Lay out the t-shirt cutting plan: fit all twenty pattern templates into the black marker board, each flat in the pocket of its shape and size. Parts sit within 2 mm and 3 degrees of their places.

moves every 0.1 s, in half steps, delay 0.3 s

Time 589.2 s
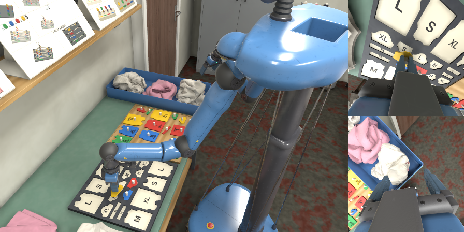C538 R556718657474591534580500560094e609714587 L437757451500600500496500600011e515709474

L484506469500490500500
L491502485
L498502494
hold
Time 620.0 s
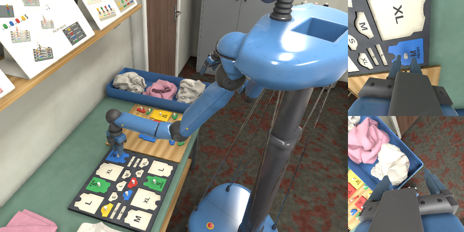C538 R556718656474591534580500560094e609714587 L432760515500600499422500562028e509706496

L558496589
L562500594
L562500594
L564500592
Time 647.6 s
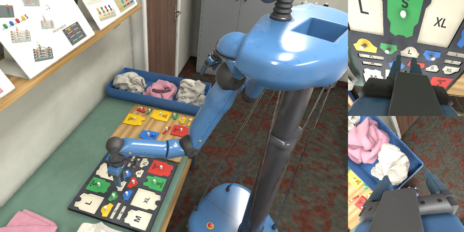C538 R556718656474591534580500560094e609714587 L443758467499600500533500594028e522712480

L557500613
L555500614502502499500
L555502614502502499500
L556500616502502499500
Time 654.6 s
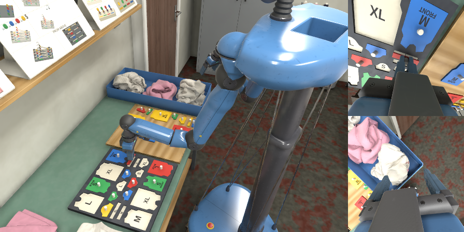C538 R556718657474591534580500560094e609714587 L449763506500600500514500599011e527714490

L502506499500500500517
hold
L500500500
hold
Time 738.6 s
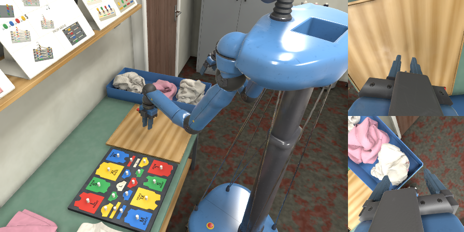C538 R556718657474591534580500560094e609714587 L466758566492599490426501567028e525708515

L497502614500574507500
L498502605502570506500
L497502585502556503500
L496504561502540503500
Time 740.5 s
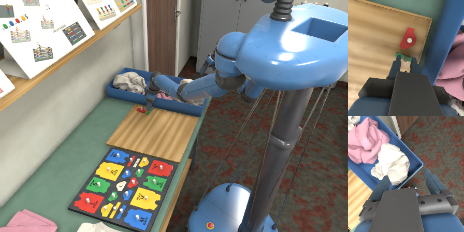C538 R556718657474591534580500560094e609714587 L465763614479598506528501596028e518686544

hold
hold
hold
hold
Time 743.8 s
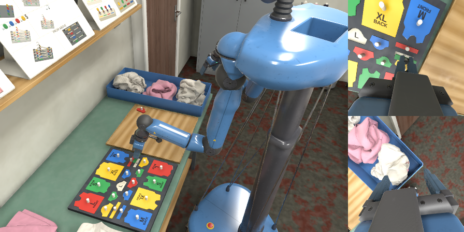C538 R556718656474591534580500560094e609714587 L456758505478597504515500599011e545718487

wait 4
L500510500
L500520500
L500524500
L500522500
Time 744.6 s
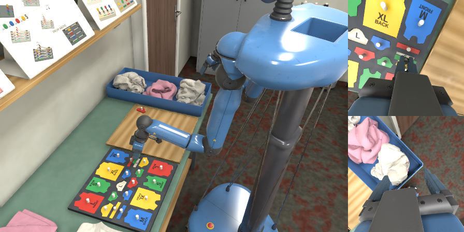C538 R556718657474591534580500560094e609714587 L456758504477597503515500599011e546718487

L500518500
L500514500
L502510499
L502508499500498500517
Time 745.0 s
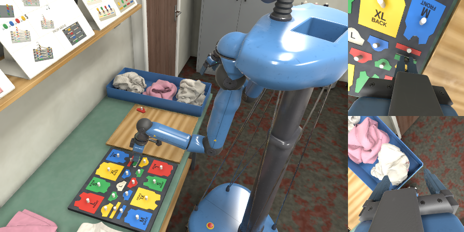C538 R556718657474591534580500560094e609714587 L456763504478597503515500599011e546718486

hold
hold
hold
hold
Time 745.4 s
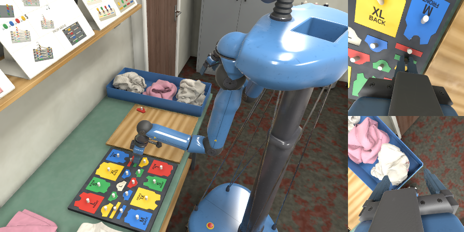C538 R556718657474591534580500560094e609714587 L456766504477597503514500599011e547718486

hold
L500492500
L500484500
L500478500
L501476502
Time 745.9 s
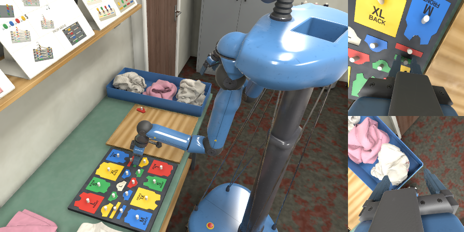C538 R556718657474591534580500560094e609714587 L456766504477597503514500599028e547718486

L499478511500504500500
L498482527500506500500
L498486550501510502500
L498490572501514504500
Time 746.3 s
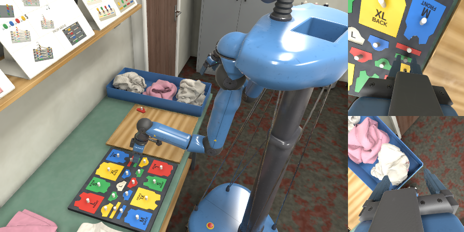C538 R556718657474591534580500560094e609714587 L456761504477597503514500599028e546718486

L497496598501518504500
L496498616501524504500
L496498622504526505500
L496498622504524505500
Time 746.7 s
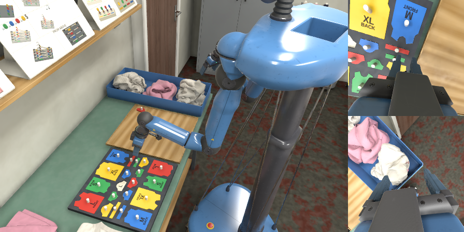C538 R556718656474591534580500560094e609714587 L455758515476597505521500598028e544717488

L496498622504524505500
L497498624504524505500
L497498624504524505500
L497498624504526505500
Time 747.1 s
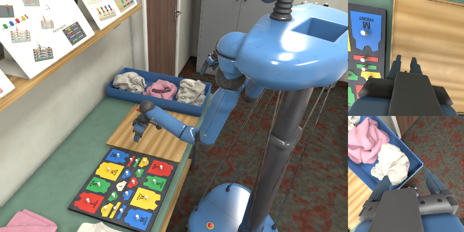C538 R556718657474591534580500560094e609714587 L454758542474596511539500592028e537716495

L497498624504526505500
L497498624505524504500
L496500622505524504500
L496500622505524504500
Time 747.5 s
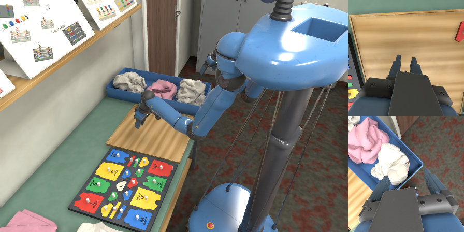C538 R556718657474591534580500560094e609714587 L453758569473595517555500583028e529712507

L496500616505524504500
L498502605505522504500
L497502585504518502500
L498502562502512503500
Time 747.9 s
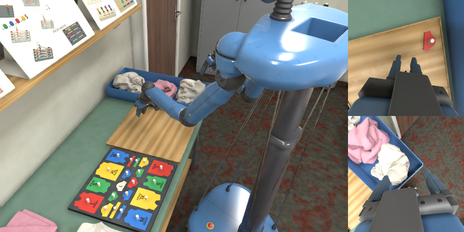C538 R556718657474591534580500560094e609714587 L452758597475594525570500572028e520703523

L498504537502508503500
L498504517
L499500506502502499500
hold
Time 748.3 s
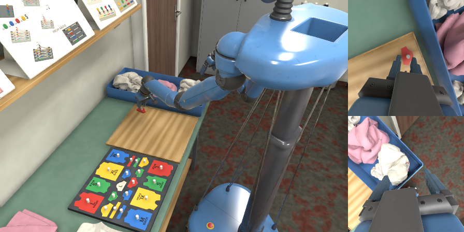C538 R556718657474591534580500560094e609714587 L452759617476592530579500562028e514691536

L500500500
hold
hold
hold
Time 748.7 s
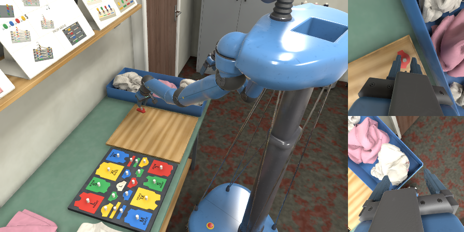C538 R556718656474591534580500560094e609714587 L452759619477592531580500560028e513689538

hold
L499510498
L499520498
L499524498
L498522501500500500472
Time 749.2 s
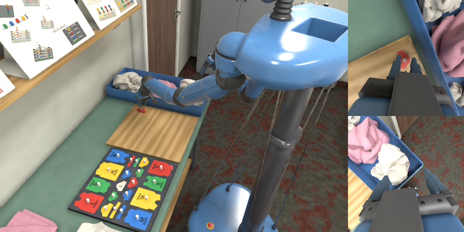C538 R556718657474591534580500560094e609714587 L452759619477592531580500560028e513688538

L500518500
L502510499
L500504500
L500500500
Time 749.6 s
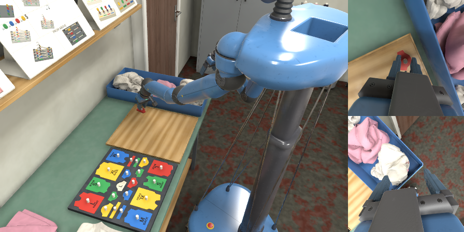C538 R556718657474591534580500560094e609714587 L452765619477592531580500560028e511686540

hold
hold
hold
hold
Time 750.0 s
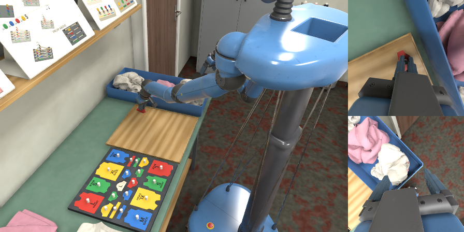C538 R556718657474591534580500560094e609714587 L452766619477592531580500560011e511685541

L500488500
L500478500
L500468500
L500462497
L499466486500496500500
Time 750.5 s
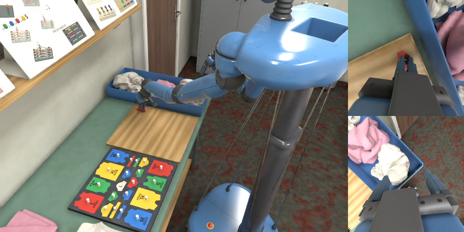C538 R556718657474591534580500560094e609714587 L452764619477592531580500560011e511686540

L496476472500490500500
L494486446500480500500
L492492420500472500500
L488496396500464500500
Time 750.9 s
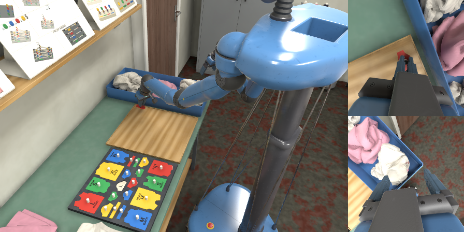C538 R556718657474591534580500560094e609714587 L452757617476592531579500562011e513690537

L486496377500458500500
L487500369498454501500
L486502367498452501500
L487500369498454501500
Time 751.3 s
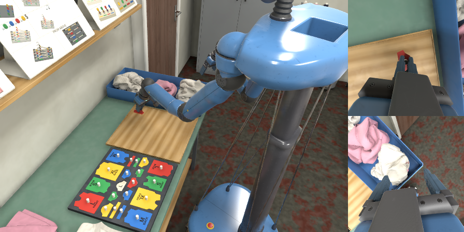C538 R556718657474591533580500560094e609714587 L449755598470592525562499578011e519701525

L489500367500454500500
L488502366500452500500
L488502366497452500500
L489500367497454500500
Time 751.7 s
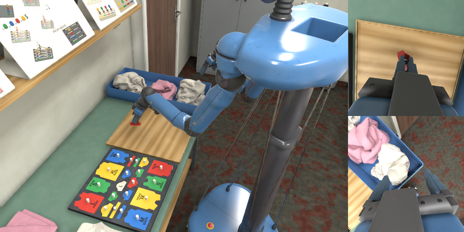C538 R556718657474591534580500560094e609714587 L447755568463592513531500595011e527710510

L489500367498454501500
L489502367500454500500
L489502367499454498500
L490500366497452500500
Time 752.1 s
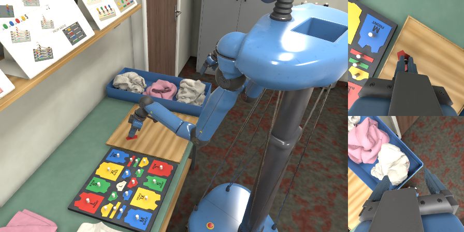C538 R556718657474591534580500560094e609714587 L445755539461592499496500600011e533715498

L490500366498452501500
L490502366498454501500
L490502369498454501500
L492502378499456498500
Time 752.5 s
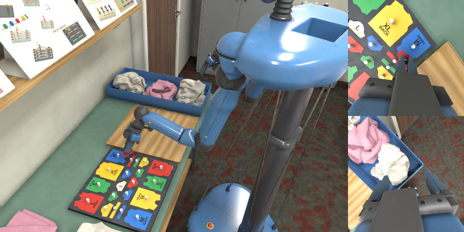C538 R556718657474591534580500560094e609714587 L443755509464592485461500592011e537716492

L493504386499460498500
L493506409498468501500
L496506432498476501500
L497506457498486501500
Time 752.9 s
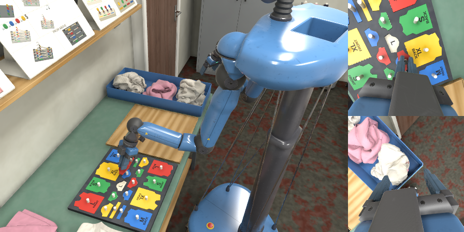C538 R556718656474591534580500560094e609714587 L441756481472592474433500574011e536716487

L499504478500494500500
L498502491
L499500498500498500500
hold
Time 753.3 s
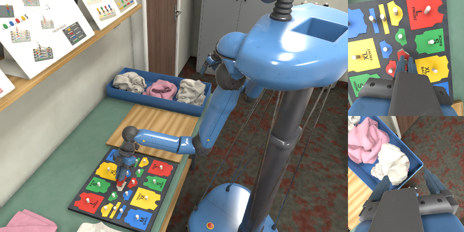C538 R556718656474591534580500560094e609714587 L441757468475592470422500562011e534716485

hold
L500500500
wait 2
L500510500
L502522499
L502526499
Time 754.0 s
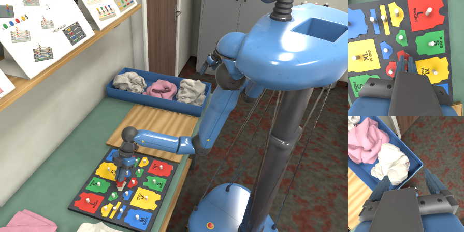C538 R556718657474591534580500560094e609714587 L440758467476592469421500561011e534716485

L500522500
L500518500
L500514500
L500510500
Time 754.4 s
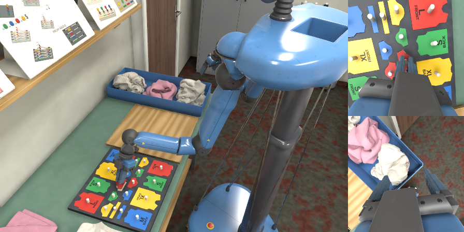C538 R556718657474591534580500560094e609714587 L441762467476592469421500561011e534716485

L500506500500500500517
hold
L500500500
hold
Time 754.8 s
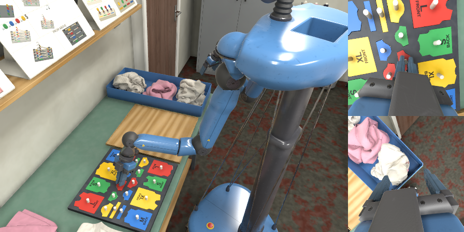C538 R556718657474591534580500560094e609714587 L441765467476592469421500561011e534716485

hold
hold
hold
hold
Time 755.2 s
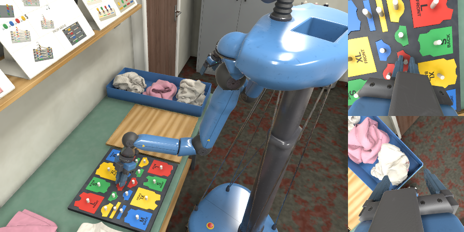C538 R556718657474591534580500560094e609714587 L441765467476592469421500561025e534716485

L500492500
L500486500
L500480500
L500466497
L501422489502500499500
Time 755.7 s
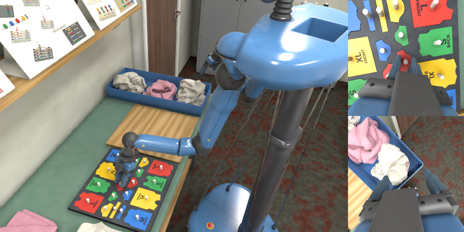C538 R556718657474591534580500560094e609714587 L441765467476592469421500561028e534716485

L503384478503500498540
L507396460506500495540
L509430440508500491540
L512462417511502489540
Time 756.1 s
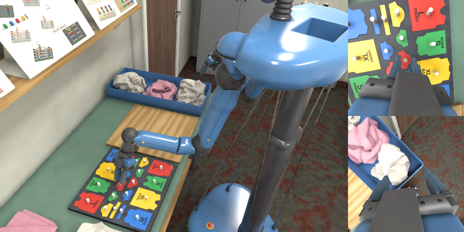C538 R556718657474591534580500560094e609714587 L441755466476592470421500561028e533716485

L513484402514502489540
L515496398516500488540
L515498398515500486528
L515500398513500487500
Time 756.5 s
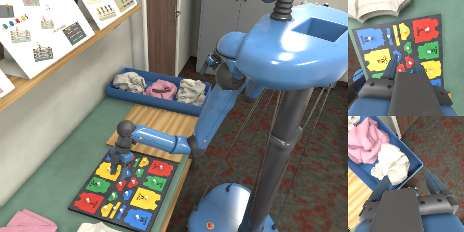C538 R556718657474591534580500560094e609714587 L443738453481595476422500562052e526714480

L516500399513500487500
L515500405513500487500
L513498415513500490500
L510498431510500493500
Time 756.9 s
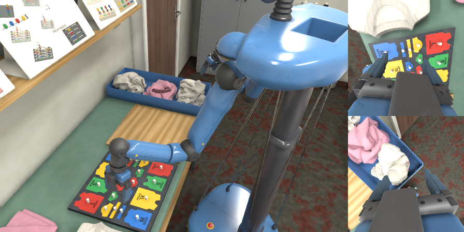C538 R556718656474591534580500560094e609714587 L446738430490599488422500562094e519710469

L508498448505500494500
L506500468504500495500
L503498485
L501498494
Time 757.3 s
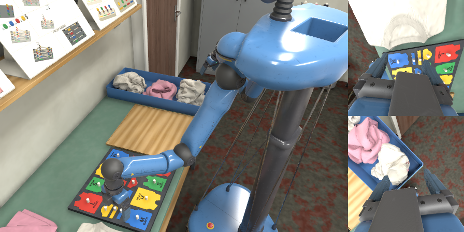C538 R556718656474591534580500560094e609714587 L449738412498600498422500563094e513703456

hold
hold
hold
hold
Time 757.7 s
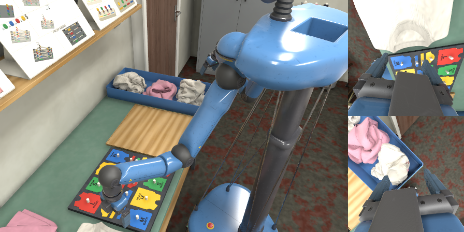C538 R556718657474591534580500560094e609714587 L450738407500600500422500563094e511701453

hold
hold
hold
hold
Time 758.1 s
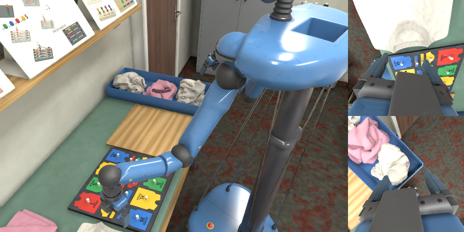C538 R556718656474591534580500560094e609714587 L450738407500600500422500563094e511701453

hold
hold
hold
hold
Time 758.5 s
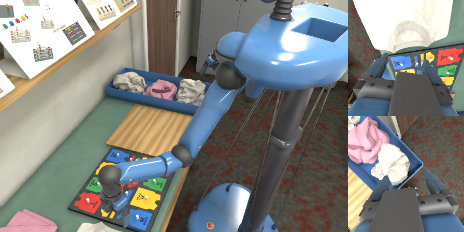C538 R556718656474591534580500560094e609714587 L449738407500600500422500563094e511701453

done
